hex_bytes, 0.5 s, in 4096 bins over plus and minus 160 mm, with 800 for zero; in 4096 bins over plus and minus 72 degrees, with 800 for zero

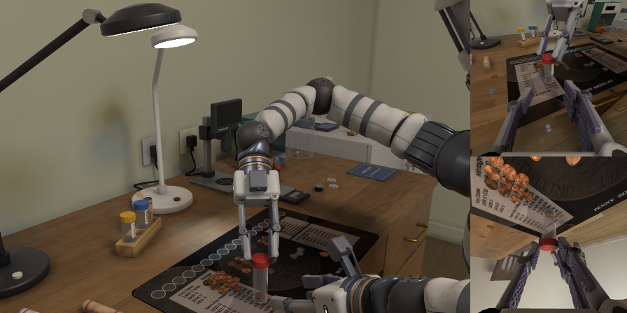R 44 373 662, 4 71 -71, 100 0 5, 32. L 97 399 567, -46 47 76, 86 0 52, 55. Camera 474, 0 29 96, 100 0 0

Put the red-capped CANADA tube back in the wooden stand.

73680272F800800800CCC8008008008008008008A8
